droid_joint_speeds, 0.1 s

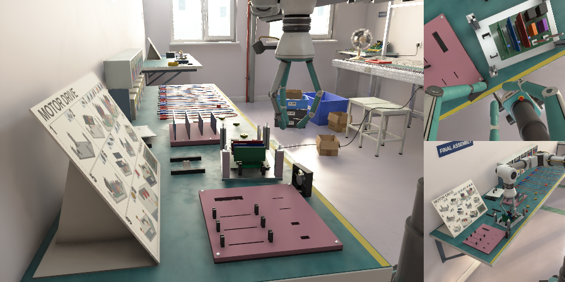R joints 80 36 -84 103 -99 92 44, 463 -67 150, 0 0 -100, -93 -38 0, 32, tips 0 -23 199, 19 11 199, -19 11 199. Torso joints 421. Base. Camera 852 605 361, -27 -91 -32, -96 29 -1

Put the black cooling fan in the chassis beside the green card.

[-0.12, -0.32, -0.05, -0.16, -0.13, -0.01, 0.75, 0.81, 0.000, 0.000, 0.000, 0.000, 0.000, 0.000, 0.000, 0.000, 0.000, 0.000, 0.000, 0.000, 0.00]
